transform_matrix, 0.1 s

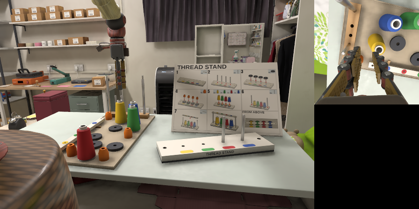R 789 -6 980, -1 0 -100, -98 -20 1, 24. Base. Camera -169 -351 1142, 95 18 -25, 17 -98 -3
matrix: 0.198 -0.980 -0.007 0.789 -0.980 -0.198 0.003 -0.006 -0.004 0.006 -1.000 0.980; gripper: 0.024
base: 0.000 0.000 0.000

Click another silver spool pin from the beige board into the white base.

matrix: 0.198 -0.980 -0.007 0.792 -0.980 -0.198 0.003 -0.005 -0.004 0.006 -1.000 0.980
